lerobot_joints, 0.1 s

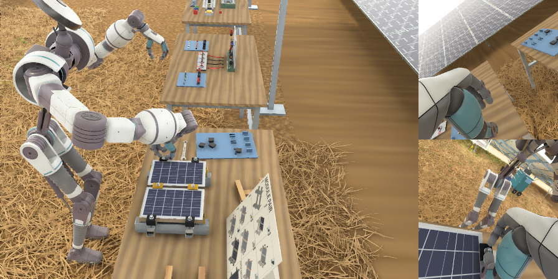R joints 112 53 -108 99 124 -87 -115, 575 -265 114, 1 2 -100, -90 44 0, 6, tips 24 40 134, 27 77 136, 9 54 93. L joints 4 56 49 133 69 -97 14, 445 524 291, 0 1 -100, -100 0 0, 40, tips 21 -28 153, 33 -89 155, 9 -88 155. Torso joints 504. Base. Camera 807 -1739 1232, -1 83 -56, 100 3 2
{"right_j1.pos": 111.6, "right_j2.pos": 53.4, "right_j3.pos": -107.8, "right_j4.pos": 98.7, "right_j5.pos": 123.5, "right_j6.pos": -87.0, "right_j7.pos": -115.3, "right_grip.pos": 5, "right_thumb_x.pos": 24.0, "right_thumb_y.pos": 39.8, "right_thumb_z.pos": 133.6, "right_index_x.pos": 26.6, "right_index_y.pos": 77.1, "right_index_z.pos": 135.7, "right_middle_x.pos": 8.9, "right_middle_y.pos": 54.4, "right_middle_z.pos": 93.1, "left_j1.pos": 3.8, "left_j2.pos": 55.9, "left_j3.pos": 48.8, "left_j4.pos": 132.7, "left_j5.pos": 69.0, "left_j6.pos": -96.7, "left_j7.pos": 14.3, "left_grip.pos": 34, "left_thumb_x.pos": 21.0, "left_thumb_y.pos": -28.1, "left_thumb_z.pos": 153.2, "left_index_x.pos": 33.4, "left_index_y.pos": -88.8, "left_index_z.pos": 154.7, "left_middle_x.pos": 8.6, "left_middle_y.pos": -88.1, "left_middle_z.pos": 154.7, "t1.pos": 503.6, "forward.pos": 0.0, "left.pos": 0.0, "turn_left.pos": 0.0}

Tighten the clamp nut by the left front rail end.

{"right_j1.pos": 112.3, "right_j2.pos": 49.5, "right_j3.pos": -108.9, "right_j4.pos": 98.7, "right_j5.pos": 118.8, "right_j6.pos": -95.0, "right_j7.pos": -127.6, "right_grip.pos": 0, "right_thumb_x.pos": 24.0, "right_thumb_y.pos": 44.3, "right_thumb_z.pos": 133.6, "right_index_x.pos": 26.6, "right_index_y.pos": 72.1, "right_index_z.pos": 135.7, "right_middle_x.pos": 8.9, "right_middle_y.pos": 54.4, "right_middle_z.pos": 93.2, "left_j1.pos": 3.9, "left_j2.pos": 55.9, "left_j3.pos": 48.9, "left_j4.pos": 132.8, "left_j5.pos": 69.1, "left_j6.pos": -96.7, "left_j7.pos": 14.4, "left_grip.pos": 33, "left_thumb_x.pos": 21.1, "left_thumb_y.pos": -28.2, "left_thumb_z.pos": 153.2, "left_index_x.pos": 33.4, "left_index_y.pos": -89.0, "left_index_z.pos": 154.8, "left_middle_x.pos": 8.6, "left_middle_y.pos": -88.0, "left_middle_z.pos": 154.7, "t1.pos": 503.3, "forward.pos": 0.0, "left.pos": 0.1, "turn_left.pos": 0.0}
